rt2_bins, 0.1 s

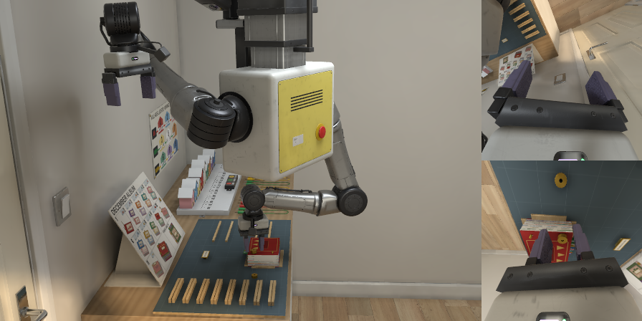R 186 -105 93, 0 0 -100, 68 73 0, 38. L 140 391 671, -3 -1 -100, -1 100 -1, 94. Base. Camera -829 1178 855, 61 -74 -27, -78 -63 -3

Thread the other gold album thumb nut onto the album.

0 123 133 128 128 128 166 152 128 128 128 128 128 128 0 128 128 128
